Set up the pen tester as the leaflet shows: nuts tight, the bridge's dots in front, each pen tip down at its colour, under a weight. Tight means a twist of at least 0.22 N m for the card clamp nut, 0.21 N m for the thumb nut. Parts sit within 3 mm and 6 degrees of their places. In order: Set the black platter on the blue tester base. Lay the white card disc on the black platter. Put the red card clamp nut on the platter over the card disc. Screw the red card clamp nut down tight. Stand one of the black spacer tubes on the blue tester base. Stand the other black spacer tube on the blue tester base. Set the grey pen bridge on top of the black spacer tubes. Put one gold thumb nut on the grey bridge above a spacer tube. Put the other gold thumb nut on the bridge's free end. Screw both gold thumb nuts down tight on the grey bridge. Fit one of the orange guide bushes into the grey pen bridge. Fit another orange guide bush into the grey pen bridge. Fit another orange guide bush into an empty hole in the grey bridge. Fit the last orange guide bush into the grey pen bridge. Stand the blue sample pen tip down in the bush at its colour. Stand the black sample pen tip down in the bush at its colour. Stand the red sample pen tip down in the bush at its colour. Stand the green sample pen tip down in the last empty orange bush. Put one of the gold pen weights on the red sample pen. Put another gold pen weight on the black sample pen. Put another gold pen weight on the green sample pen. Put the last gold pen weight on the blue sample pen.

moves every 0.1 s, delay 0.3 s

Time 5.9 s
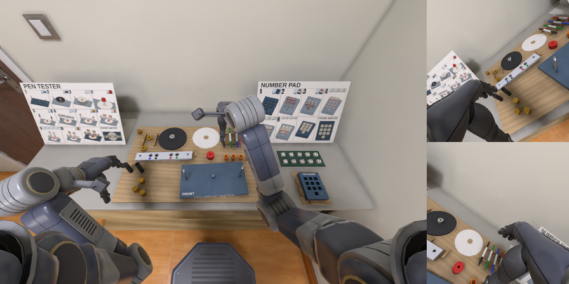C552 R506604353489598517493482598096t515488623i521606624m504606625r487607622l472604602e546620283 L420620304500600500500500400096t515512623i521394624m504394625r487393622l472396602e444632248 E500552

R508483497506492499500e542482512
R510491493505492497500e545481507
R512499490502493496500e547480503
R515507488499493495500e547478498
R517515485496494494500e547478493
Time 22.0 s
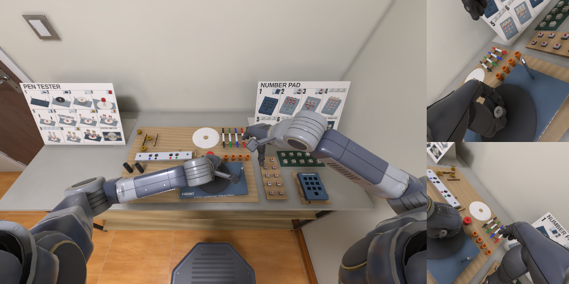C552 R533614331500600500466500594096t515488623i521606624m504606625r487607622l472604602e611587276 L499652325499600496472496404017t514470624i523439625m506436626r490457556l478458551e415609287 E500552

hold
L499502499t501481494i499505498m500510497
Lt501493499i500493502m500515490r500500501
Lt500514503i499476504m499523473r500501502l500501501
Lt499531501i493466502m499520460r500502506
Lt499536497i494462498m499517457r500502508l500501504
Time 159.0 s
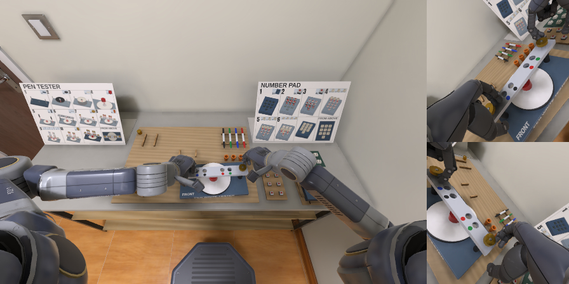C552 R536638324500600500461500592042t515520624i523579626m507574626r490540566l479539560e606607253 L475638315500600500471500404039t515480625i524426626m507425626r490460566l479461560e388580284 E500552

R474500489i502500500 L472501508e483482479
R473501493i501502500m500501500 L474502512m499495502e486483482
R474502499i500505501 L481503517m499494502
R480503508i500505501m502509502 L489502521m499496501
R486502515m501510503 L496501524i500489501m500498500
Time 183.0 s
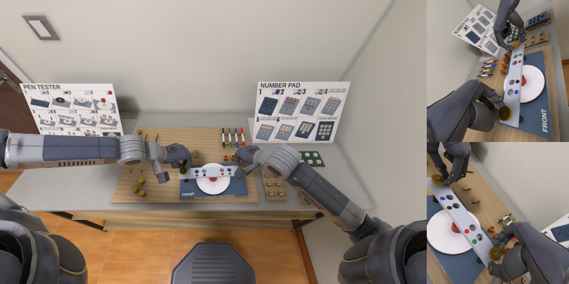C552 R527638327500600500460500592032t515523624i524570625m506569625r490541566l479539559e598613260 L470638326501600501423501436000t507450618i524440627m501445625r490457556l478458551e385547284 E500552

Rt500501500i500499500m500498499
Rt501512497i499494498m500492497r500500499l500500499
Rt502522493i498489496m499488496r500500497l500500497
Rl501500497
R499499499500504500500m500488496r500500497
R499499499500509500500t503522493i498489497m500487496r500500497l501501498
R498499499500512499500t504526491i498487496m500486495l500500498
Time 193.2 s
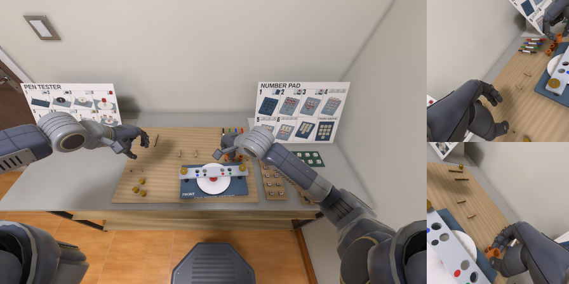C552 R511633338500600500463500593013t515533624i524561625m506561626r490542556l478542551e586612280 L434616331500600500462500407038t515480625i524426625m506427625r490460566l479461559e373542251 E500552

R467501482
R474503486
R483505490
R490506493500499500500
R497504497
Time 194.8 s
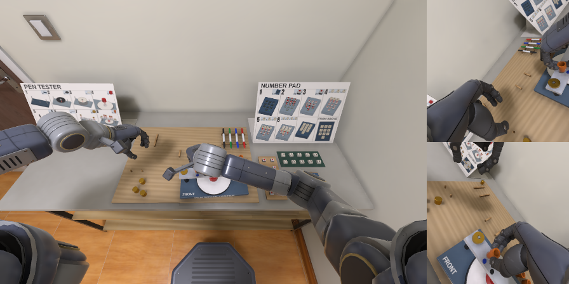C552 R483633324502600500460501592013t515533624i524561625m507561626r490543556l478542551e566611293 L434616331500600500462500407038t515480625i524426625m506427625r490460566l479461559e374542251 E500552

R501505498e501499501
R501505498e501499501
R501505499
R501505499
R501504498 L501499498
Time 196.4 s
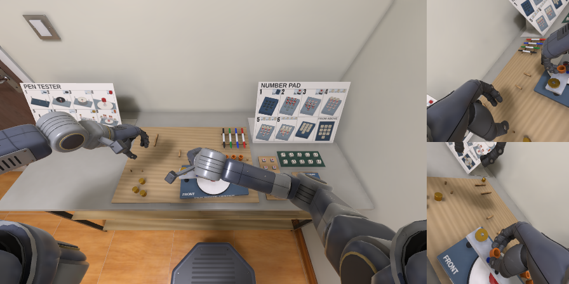C552 R483638324502600500460501592015t515532624i524562625m506562626r490543556l478542551e567612291 L434615331500600500462500407038t515480625i524426625m506427625r490460566l479461559e374542250 E500552

Ri500506500m500506499r500499503l500499503
Rr500498506l501498506
Rr500500504
Rr500500504l500500503
R501498499r500500502l500500502
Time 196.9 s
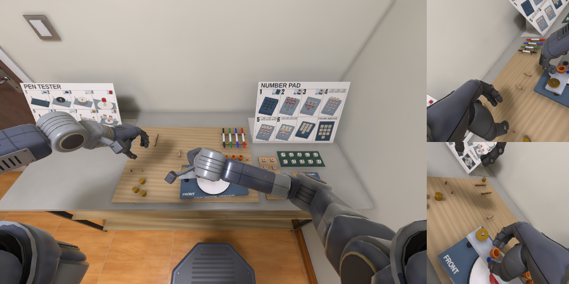C552 R483638324502600500460501592032t515524624i524570625m506571625r490542559l478540553e568612291 L434615331500600500462500407038t515480625i524426625m506427625r490460566l479461559e374542250 E500552

R501495500r500500502
R504490502
R510487507500499500500r500500502l500500501
R520488515499495500500r500499501
R528493523500492500500r500499501
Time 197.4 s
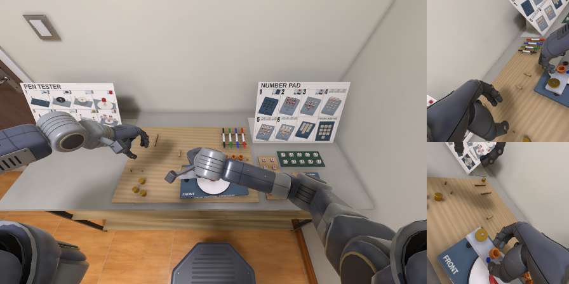C552 R483637324502600500460501592034t515523624i524571625m506571625r490541564l478539558e567612291 L434615331500600500462500407038t515480625i524426625m506427625r490460566l479461559e374542250 E500552

R534499529500489501500
R536506530500487501500l501500500e534494487
R534515528500486501500
R531523526500487501500
R526526521500489501500
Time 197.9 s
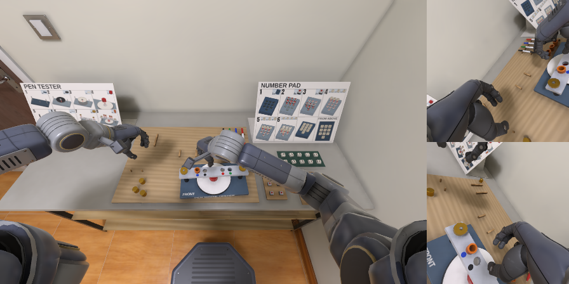C552 R493633332502600500452501588034t515523624i524571625m506571625r490540566l478539559e578609289 L434615331500600500462500407038t515480625i524426625m506427625r490460566l479461559e374542250 E500552

R522525518500491501500
R518522514501494501500
R514518511501497500500
R510514507500498500500
R506510503
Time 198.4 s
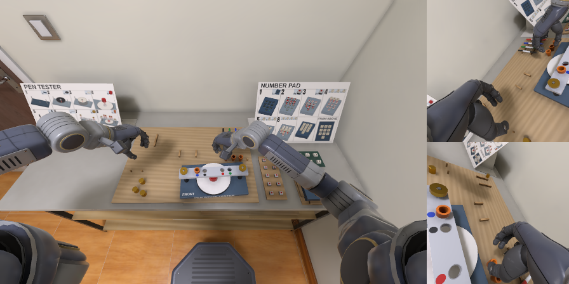C552 R510645348500600499432501573034t515523624i524571625m506571625r490540566l479539559e588609282 L434616331500600500462500407038t515480625i524426625m506427625r490460566l479461559e373542250 E500552

R503505501
hold
R500500499
hold
hold
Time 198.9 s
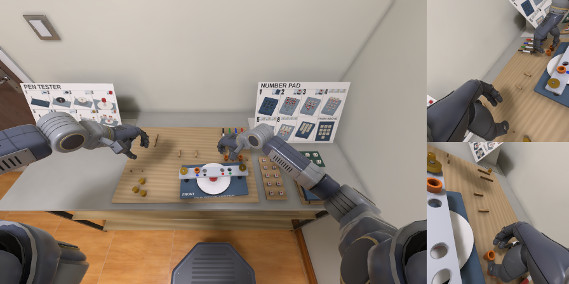C552 R514652352500600499429500570034t515523624i524571625m506571625r490540566l479539559e589610280 L434616331500600500462500407038t515480625i524426625m506427625r490460566l479461559e373542250 E500552

R501505499
R501511498
R501512498e500502498
R501509499
R501505500
hold
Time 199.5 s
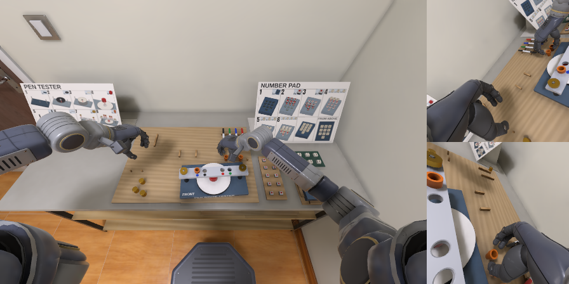C552 R514655351500600499429500571034t515523624i524571625m506571625r490540566l479539559e589611279 L434616331500600500462500407038t515480625i524426625m506427625r490460566l479461559e373542250 E500552

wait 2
Rt500505500i500496500m500496500
hold
Ri500496500m500496500
Rt500504500i500496500m500496500
Rt500504500i500496500m500496500
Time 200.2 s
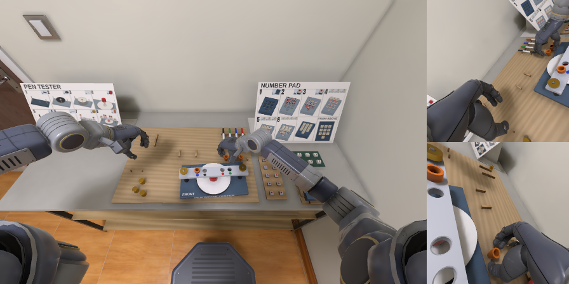C552 R514657352500600500429500571032t515524624i524570625m506570625r490540566l479539559e589611279 L434615331500600500462500407038t515480625i524426625m506427625r490460566l479461559e373542250 E500552

Rt500504500i500496500m500496500
Rt500504500i500496500m500496500
Rt500504500i500496500m500496500
Rt500499500i500496500m500501500
Rt501506498i499498499m500498499r500500499
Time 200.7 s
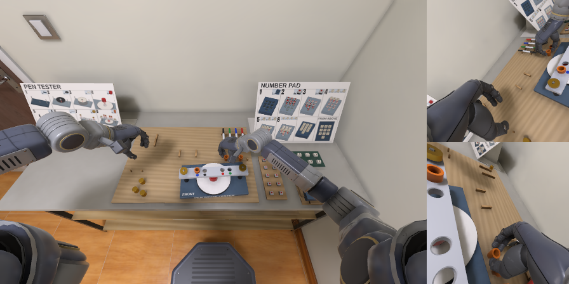C552 R514657352500600500429500571018t515531624i524563625m506564625r490540566l479539559e589611279 L434615331500600500462500407038t515480625i524426625m506427625r490460566l479461559e373542250 E500552

Rt501513496i499496498m500495498r500500497l500500498
hold
R500498499r500500497l501500497
R500496499i499494499m499494498r500500497
R501492499r500500497l501501498
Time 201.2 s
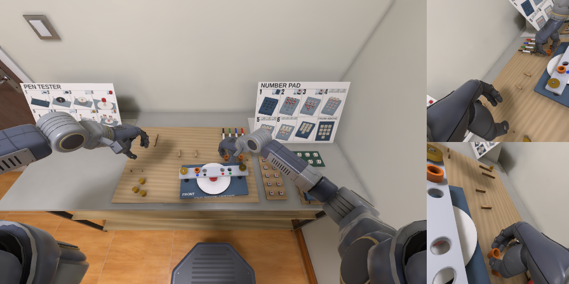C552 R514657352500600500429500571015t515532624i524561625m506562625r490540565l479539559e589611279 L434615331500600500462500407038t515480625i524426625m506427625r490460566l479461559e373542250 E500552

R501488499i499494498r500500497l500500498
R499484497500501500500t502512497r500500497l500500498
R495480493500503500500l500500498
R490477488500507500500t502513496m500494497r500501498l500501498
R486476483500513500500i499494498l500501498
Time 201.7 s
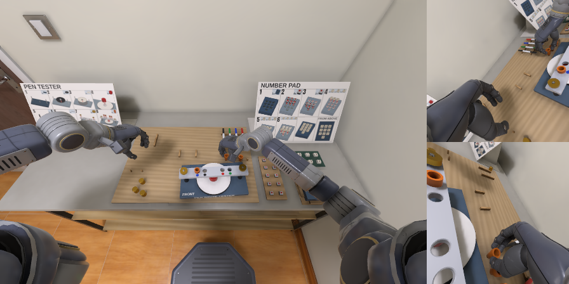C552 R514654352500600500429500571013t515533624i524561625m506562625r490540560l479540555e589610280 L434615331500600500462500407038t515480625i524426625m506427625r490460566l479461559e373542250 E500552

R485476481500516500500t502514495i498493498m500493497r500501498
R485478482500517500500t502515495i498492498r499501499l500501499
R486480483500517500500r499501499e486500510
R487481483500517500500r500501499
R487481484500517500500r500502499
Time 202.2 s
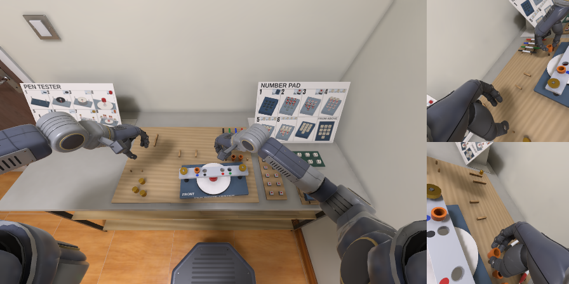C552 R509642345500600500443500582013t515534624i524561625m506562625r490541557l479541552e587611281 L434615331500600500462500407038t515480625i524426625m506427625r490460566l479461559e373542250 E500552

R486482483500517500500
R484484481500517499500
R481487478500516499500
R481492477500513500500
R483499479500510500500
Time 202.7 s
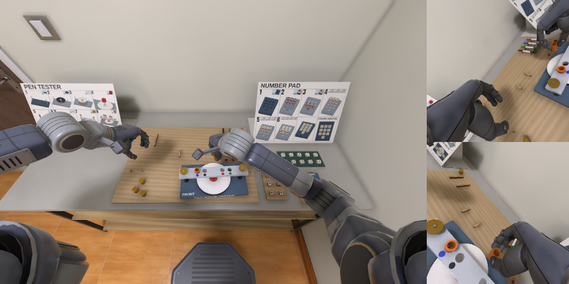C552 R501632336499600500472500596013t515534624i523561625m506562625r490543556l478541551e577612287 L434616331500600500462500407038t515480625i524426625m506427625r490460566l479461559e373542250 E500552

R487504483500506500500e485500504 L501499499
R492507489e493501501
R497506494
hold
hold
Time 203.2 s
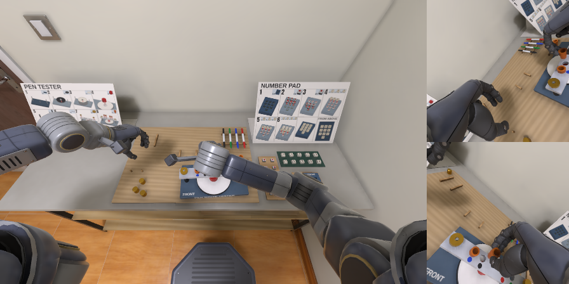C552 R492630326500600500494500600013t515534624i523561625m506562625r490543556l478541551e564612292 L434616331500600500462500407038t515480625i524426625m506427625r490460566l479461559e374542250 E500552

Rt501514495i499491497
hold
R501501499500500501500
R502503500500500503500
R502505500500500504500
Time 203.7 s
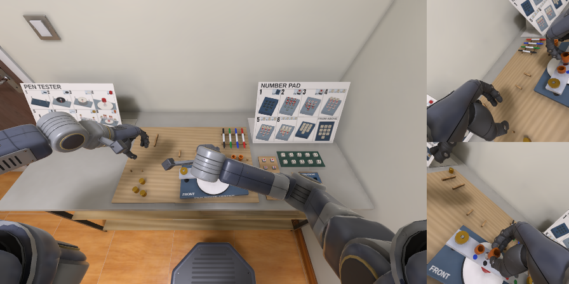C552 R490631324500600500494500600013t515534624i524561625m506562625r490543556l478541551e564612292 L434616331500600500462500407038t515480625i524426625m506427625r490460566l479461559e374542250 E500552

R502505499500500503500
R501504498
R500504499
R501505499
R501505499
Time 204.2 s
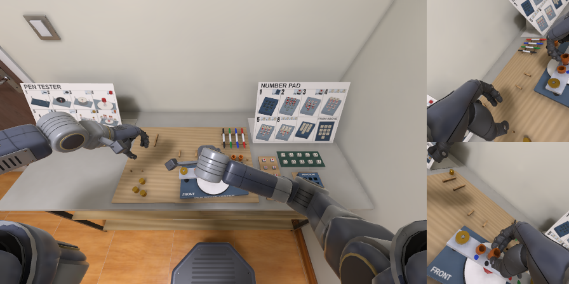C552 R491633325496600500494500600013t514534624i524561625m506562625r490543556l478541551e566614289 L434616331500600500462500407038t515480625i524426625m506427625r490460566l479461559e374542250 E500552

R501505499
R501505499
R501505499
R501505499
R501505499
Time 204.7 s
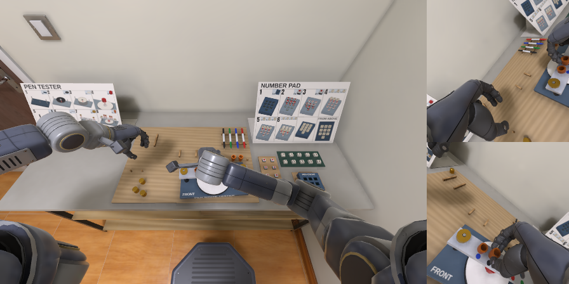C552 R490636325496600500494500600013t514534624i524561625m506562625r490543556l478541551e566615287 L434616331500600500462500407038t515480625i524426625m506427625r490460566l479461559e374542250 E500552

hold
hold
Rt502514496
Rt501507498i499496499m500497499
Rt500499500i500501500m500501500
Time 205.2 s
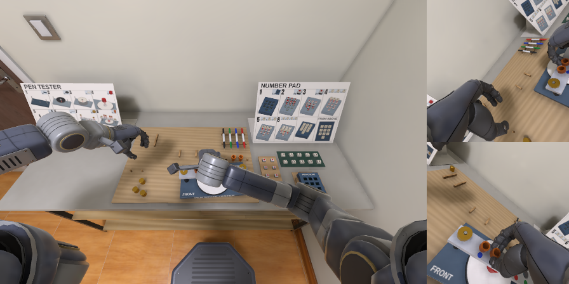C552 R491639325496600500494500600013t514534624i524561625m506562625r490543556l478541551e567617286 L434616331500600500462500407038t515480625i524426625m506427625r490460566l479461559e374542250 E500552

Rt500499500i500502500m500502500
Rt500498500i500503500m500503500
Rt500497500i500504500m500503500
Rt500492500i500508500m500507500r500498502l500499502
Rt501492500r500499504l501497503
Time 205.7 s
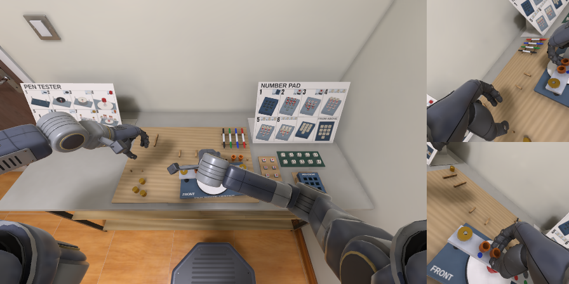C552 R490639325496600500494500600016t514532624i524562625m506563625r490543556l478541551e567616286 L434616331500600500462500407038t515480625i524426625m506427625r490460566l479461559e374542250 E500552

Rr500497504l500498505
Rr500499505
Rr500500504l501500503
R501499499r500500504l501500502
R501497499r500500502l501500502
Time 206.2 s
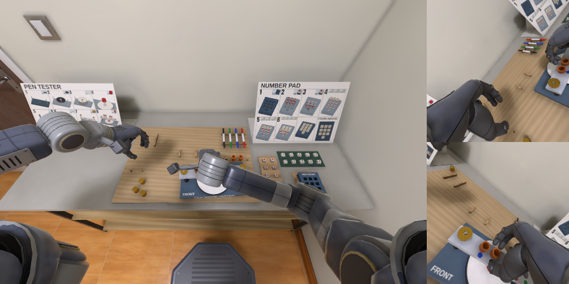C552 R490639325496600500494500600033t515523624i524571625m506571625r490541560l479539555e567616286 L434616331500600500462500407038t515480625i524426625m506427625r490460566l479461559e374542250 E500552

R503491500500499500500r500500502
R506485503500498500500l500500501
R514486510500494500500l500500501e515492504
R525491520501487500500r500500501e530492497
R534497527501481499500
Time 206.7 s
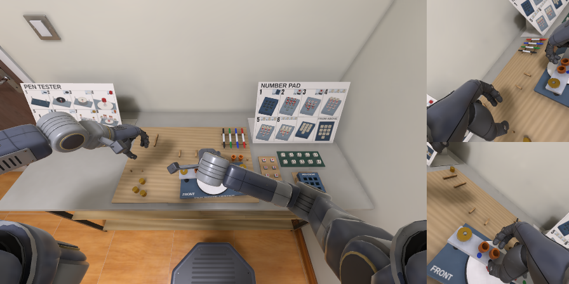C552 R491637325496600500493500600034t515523624i524571625m506571625r490540565l479539559e567616286 L434616331500600500462500407038t515480625i524426625m506427625r490460566l479461559e374542250 E500552

R538501530500476499500
R537510529500474499500
R533521526501473499500
R528527522501476499500
R525527520501481499500e517491494
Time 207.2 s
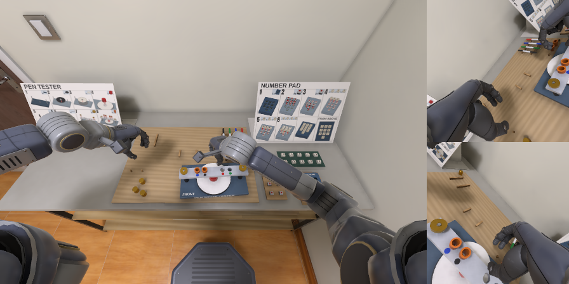C552 R504633336497600499466500594034t515523624i524571625m506571625r490541566l479539559e582612283 L434615331500600500462500407038t515480625i524426625m506427625r490460566l479461559e373542250 E500552

R521524517501486499500
R518520513501491499500
R513516508
R508512505500499500500
R504507502500499500500
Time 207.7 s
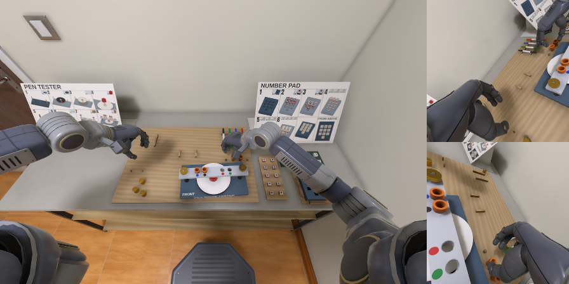C552 R519646349500600499432500574034t515523624i524571625m506571625r490541566l479539559e594608278 L434616331500600500462500407038t515480625i524426625m506427625r490460566l479461559e373542250 E500552

hold
hold
R500500499
R500506499
R500511498
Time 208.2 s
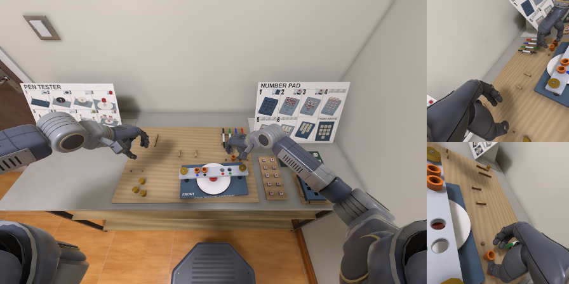C552 R523652352500600500429500570034t515523624i524571625m506571625r490541566l479539559e594608277 L434616331500600500462500407038t515480625i524426625m506427625r490460566l479461559e373542250 E500552

R501512498
R501510499
hold
hold
hold
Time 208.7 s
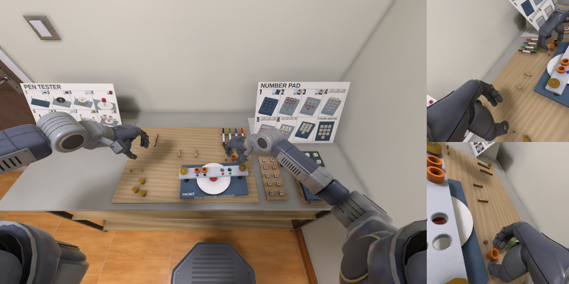C552 R523657352500600500429500571034t515523624i524571625m506571625r490541566l479539559e593610276 L434616331500600500462500407038t515480625i524426625m506427625r490460566l479461559e373542250 E500552

Rt500504500i500495500m500496500
hold
Ri500495500m501496500
Rt500503500i500495500m501496500
Ri500495500m500496500
Rt500503500i499495500m500495500
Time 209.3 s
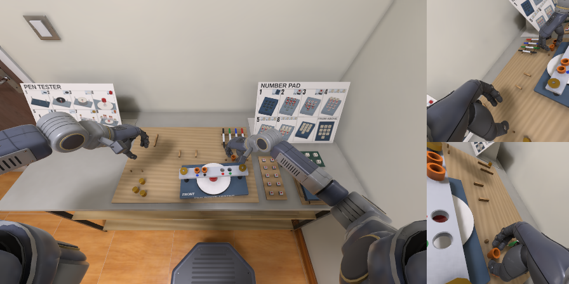C552 R523657352500600500429500570026t515526624i524567625m506568625r490541566l479539559e593610276 L434616331500600500462500407038t515480625i524426625m506427625r490460566l479461559e373542250 E500552

Rt500503500i499494500m500495500
Rt500503500i500494500m500495500
Rt501500500i500499500m500499500
Rt501507498i499497498m500498498r500500499l500500499
Rt501514496i498495497m499495497r500500497l501500497
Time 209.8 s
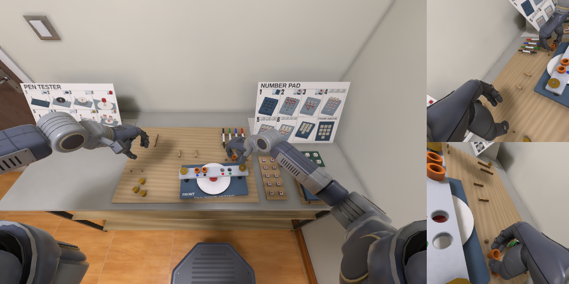C552 R523657352500600500429500571017t515529624i524560626m507562625r490541566l479539559e593610276 L434616331500600500462500407038t515480625i524426625m506427625r490460566l479461559e373542250 E500552

Rt501517495i499492497m499493497
R501499499r500500497l501501497
R500496499i499491497m500492497r500500497l501500497
R500492499r500500497l500500498
R500488499r500500497l500500498
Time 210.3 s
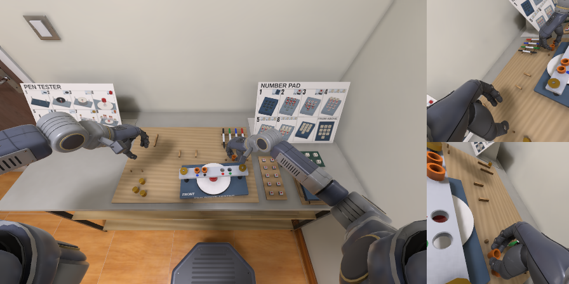C552 R523657352500600500429500571013t515532624i524559625m506561625r490540563l479539557e593610276 L434616331500600500462500407038t515480625i524426625m506427625r490460566l479461559e373542250 E500552

R499484497500501500500r500500497l500500498
R497480492500502500500
R493475485500505500500r500501498l500501498e504497500
R489470478500510500500e502499500
R486467474500514500500
